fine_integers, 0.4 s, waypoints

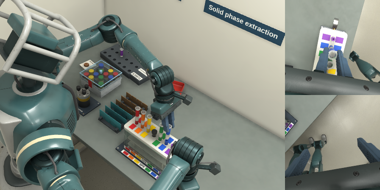R 381 -380 277, 0 0 -100, 0 -100 0, 110. L 470 -91 243, 13 -23 -97, -86 -50 0, 18. Base. Camera 59 -855 1188, 27 68 -68, 95 -32 6
38127,-38023,27653,31376,-1,31,11000,46958,-9128,24252,25912,-14871,3433,1839,0,0,0

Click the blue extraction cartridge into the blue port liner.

38148,-38042,27657,31376,-2,31,11000,46911,-9146,22224,25916,-14880,3429,40,12,-12,0
